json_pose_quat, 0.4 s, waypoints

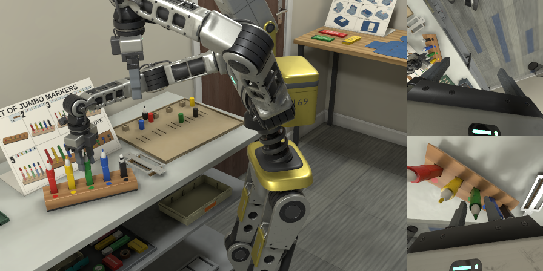R 589 -78 122, 0 0 -100, -54 -84 0, 39. L 390 259 517, 0 0 -100, 0 100 0, 110. Base. Camera 361 1324 935, -10 -88 -47, -99 14 -4
{"right": {"position": [0.589, -0.078, 0.122], "rotation": [0.001, 0.960, -0.281, -0.001], "gripper": 0.039}, "left": {"position": [0.390, 0.259, 0.517], "rotation": [0.000, 0.000, 1.000, 0.000], "gripper": 0.110}, "base": [0.000, 0.000, 0.000]}

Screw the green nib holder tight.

{"right": {"rotation": [-0.001, 0.985, 0.171, 0.000]}}
